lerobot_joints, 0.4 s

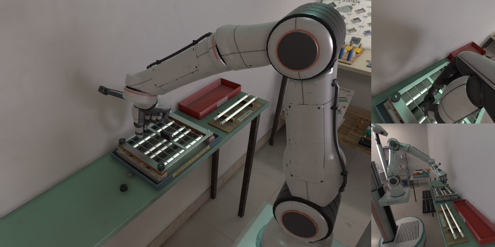R joints -6 6 116 -62 51 94, 629 -40 975, 20 9 -98, 43 -90 1, 8, tips 22 45 176, 22 84 178, 10 64 89, -14 60 79, -31 59 72. Torso joints 477. Base. Camera 2 470 1570, 53 -62 -58, -77 -64 -2
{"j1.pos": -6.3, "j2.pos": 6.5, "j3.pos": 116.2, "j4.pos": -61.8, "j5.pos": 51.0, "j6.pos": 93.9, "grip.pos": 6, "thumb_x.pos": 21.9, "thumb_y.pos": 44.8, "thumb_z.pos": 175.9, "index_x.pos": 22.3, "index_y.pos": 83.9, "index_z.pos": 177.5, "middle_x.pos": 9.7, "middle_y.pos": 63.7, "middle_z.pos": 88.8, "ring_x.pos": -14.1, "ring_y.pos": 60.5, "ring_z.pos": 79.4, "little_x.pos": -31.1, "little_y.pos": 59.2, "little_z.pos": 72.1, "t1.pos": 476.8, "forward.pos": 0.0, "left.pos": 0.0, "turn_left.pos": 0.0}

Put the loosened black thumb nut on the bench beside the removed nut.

{"j1.pos": -19.2, "j2.pos": 6.8, "j3.pos": 115.9, "j4.pos": -63.3, "j5.pos": 61.8, "j6.pos": 100.4, "grip.pos": 0, "thumb_x.pos": 24.2, "thumb_y.pos": 61.7, "thumb_z.pos": 170.9, "index_x.pos": 24.6, "index_y.pos": 67.6, "index_z.pos": 172.1, "middle_x.pos": 9.6, "middle_y.pos": 63.7, "middle_z.pos": 88.7, "ring_x.pos": -14.3, "ring_y.pos": 60.8, "ring_z.pos": 78.9, "little_x.pos": -30.2, "little_y.pos": 58.7, "little_z.pos": 72.6, "t1.pos": 476.8, "forward.pos": -0.1, "left.pos": 0.0, "turn_left.pos": 0.0}
